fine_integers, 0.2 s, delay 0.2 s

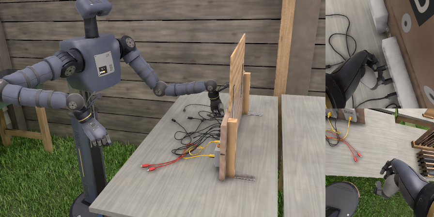R 386 -328 192, -26 33 -91, 95 -8 -30, 13, tips 18 27 106, 17 67 108, 6 43 74, -10 40 66, -21 39 60. L 624 426 50, 52 -37 -77, 30 -77 57, 2, tips 18 -34 106, 19 -57 108, 7 -46 62, -10 -44 55, -22 -42 51. Base. Camera 1298 -1139 828, -54 75 -38, 82 56 -5
38642,-32788,19248,-20345,-17800,-312,1346,1770,2693,10621,1722,6744,10772,598,4334,7422,-1013,4030,6567,-2146,3922,5966,62446,42616,5013,24815,6148,5981,236,1793,-3398,10631,1922,-5705,10798,663,-4564,6248,-980,-4375,5528,-2231,-4169,5080,0,0,0

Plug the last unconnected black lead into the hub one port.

38654,-32810,19232,-20344,-17797,-311,1320,1763,2712,10619,1739,6740,10792,571,4366,7439,-1016,4065,6586,-2118,3928,5972,63529,42792,5144,24826,6144,6001,0,2062,-4709,9916,2119,-4419,10089,665,-4562,6257,-995,-4354,5550,-2144,-4217,5041,-14,0,6
